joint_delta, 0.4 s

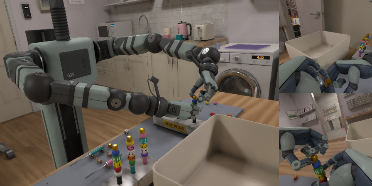R joints 85 16 77 68 2 2 -12, 663 103 108, 2 93 -37, 100 -2 0, 18, tips 13 18 105, 13 61 105, 5 36 62, -8 34 55. L joints 100 19 38 35 -29 -57 0, 667 100 142, -33 -63 -70, -89 47 1, 12, tips 14 -22 91, 14 -57 92, 5 -37 63, -8 -34 56. Torso joints 643. Base. Camera 1002 -510 410, -66 68 -32, 74 67 -8

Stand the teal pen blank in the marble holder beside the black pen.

R502568512548507482483499t500499499i500501501m500500500r500500500 L499500501499500499499501t500500500i500500500m500500500r500500500 B500500500
